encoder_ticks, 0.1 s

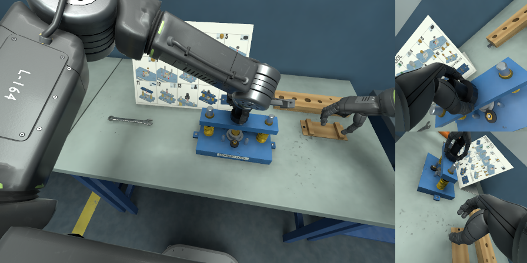R joints 102 72 -111 96 118 -50 -45, 512 -316 133, 0 0 -100, 54 84 0, 40, tips 12 13 105, 20 65 105, 5 66 105, -8 34 56, -18 33 50. L joints 112 5 -118 100 69 -70 110, 510 -53 142, 0 0 -100, -99 -12 0, 46, tips 13 -9 104, 20 -67 105, 5 -68 105, -8 -34 54, -18 -33 48. Torso joints 716. Base. Head 9 53. Camera 127 10 547, 59 10 -80, 16 -99 0
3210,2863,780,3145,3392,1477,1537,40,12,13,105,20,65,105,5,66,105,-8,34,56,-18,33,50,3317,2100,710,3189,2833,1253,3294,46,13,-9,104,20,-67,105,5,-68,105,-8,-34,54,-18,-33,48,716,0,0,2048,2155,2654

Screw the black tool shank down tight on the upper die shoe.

3210,2863,780,3145,3392,1477,1536,41,12,13,105,20,65,105,5,66,105,-8,34,55,-18,33,49,3318,2112,709,3199,2820,1277,3261,31,14,-27,102,19,-57,104,5,-59,103,-8,-34,52,-17,-33,46,716,0,0,2048,2155,2654
